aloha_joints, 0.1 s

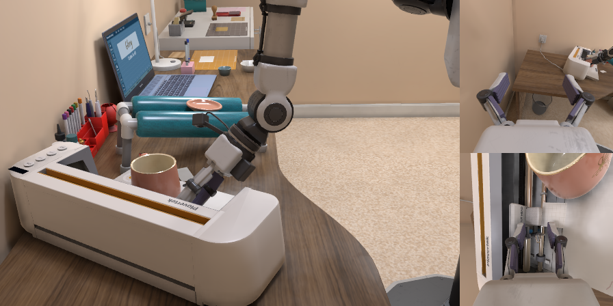R joints 116 4 105 30 35 -138, 653 -333 83, 63 -30 -72, -78 -32 -54, 42. L joints 133 53 112 88 -53 12, 586 335 261, 74 -67 -7, -67 -74 10, 96. Torso joints 644. Camera 1091 263 531, -60 -67 -43, -73 68 -2
[2.320, 0.932, 1.952, 1.542, -0.923, 0.214, 1.00, 2.021, 0.063, 1.824, 0.520, 0.610, -2.414, 0.43, 0.644]

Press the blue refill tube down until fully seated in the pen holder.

[2.318, 0.930, 1.951, 1.544, -0.924, 0.215, 1.00, 1.996, 0.061, 1.810, 0.512, 0.618, -2.402, 0.43, 0.644]
